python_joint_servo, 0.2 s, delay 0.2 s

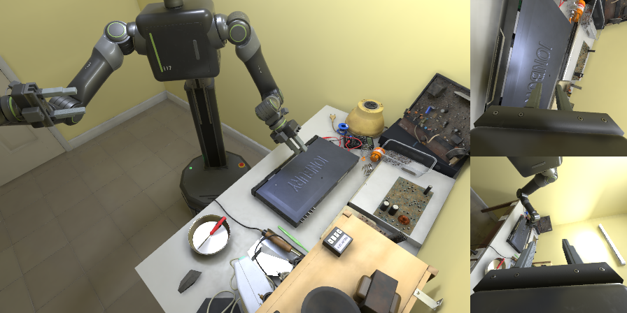R joints 56 36 70 127 -110 44, 549 -208 503, -34 93 -15, 7 18 98, 55. L joints -1 24 122 -16 -99 -32, 432 450 145, 36 61 -71, 37 60 71, 27. Torso joints 744. Camera 1127 253 846, -69 -6 -72, 0 100 -9
right.servo_j([0.979, 0.624, 1.216, 2.216, -1.917, 0.772])
right.gripper.move(0.055)
left.servo_j([-0.013, 0.413, 2.121, -0.286, -1.720, -0.554])
left.gripper.move(0.027)
torso.move(0.744)

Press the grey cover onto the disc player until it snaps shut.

right.servo_j([0.979, 0.623, 1.213, 2.214, -1.918, 0.771])
left.servo_j([0.017, 0.392, 2.312, -0.324, -1.931, -0.634])
left.gripper.move(0.066)
